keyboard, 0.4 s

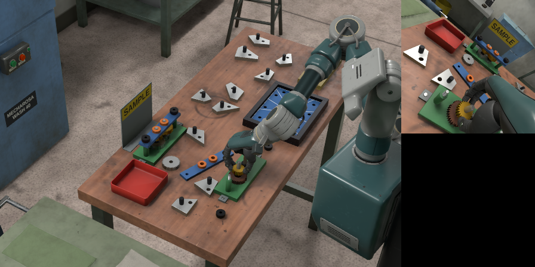R 149 1288 1368, 1 100 -2, -86 2 50, 26, tips 15 27 124, 24 68 125, 6 68 124, -10 40 63, -21 39 57. Base. Camera 1347, 2 65 76, 100 -3 0

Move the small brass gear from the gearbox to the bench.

> a2 r30 w1 x15 index 0 -2 -1 middle 0 -1 -1 ring 0 0 -4 little 0 1 -3
